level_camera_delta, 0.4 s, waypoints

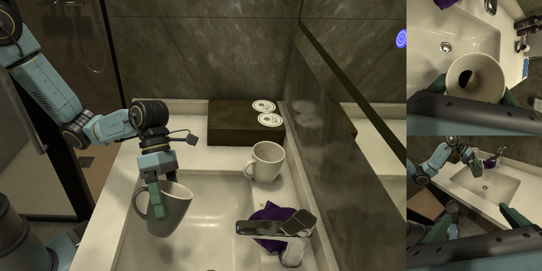R -438 337 155, 64 62 45, 66 -14 -74, 110. L -77 503 380, 22 73 -65, -24 -60 -76, 88. Camera 622, 0 62 78, 100 0 0

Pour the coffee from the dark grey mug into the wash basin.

R500500500 L500500502496499502490
